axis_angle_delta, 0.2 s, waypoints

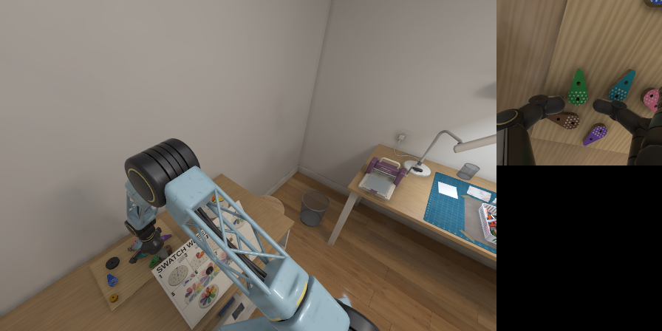R 567 530 831, 5 8 -100, 56 82 9, 42, tips 0 -34 158, 30 125 157, 0 31 160, -30 124 157. Base. Camera 25 188 1758, 77 -15 -63, -19 -98 0

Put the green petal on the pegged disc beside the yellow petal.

position: 0.0 0.0 -1.3; rotation: -0.05 -0.03 -1.00 0.5; gripper: 4.2; thumb: 0.0 0.1 -0.1; index: 0.0 -0.1 0.0; middle: 0.0 -0.1 0.0; ring: 0.0 0.0 0.0
base: 0.0 0.0 0.0
